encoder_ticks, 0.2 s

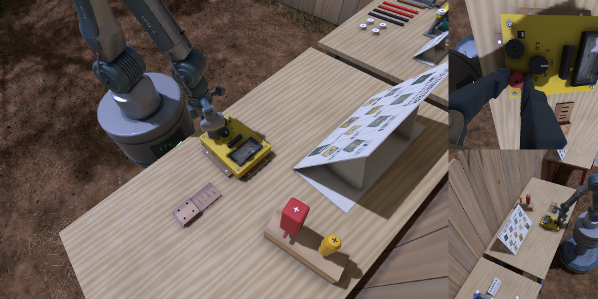R joints -24 8 146 -11 20 140, 335 120 56, 13 -1 -99, 95 -27 13, 25. Torso joints 100. Base. Camera 791 -86 697, -49 25 -84, 62 78 -13
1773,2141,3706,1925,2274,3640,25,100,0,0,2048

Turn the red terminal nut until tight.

1769,2141,3704,1914,2280,3693,16,100,0,0,2048
